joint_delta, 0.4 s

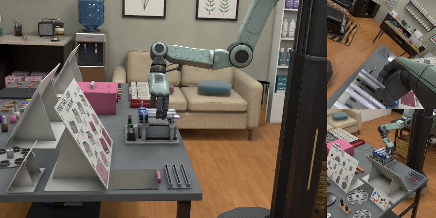R joints 4 12 84 33 -95 -92, 537 74 120, 6 -7 -100, 0 100 -7, 18, tips 19 38 148, 31 76 149, 7 75 150, -13 52 68. Torso joints 793. Base. Camera 677 1608 577, -10 -96 -27, -100 9 4

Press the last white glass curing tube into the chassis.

R507496479512523477485t502525491i498488496m500488494r500500500 B500500500
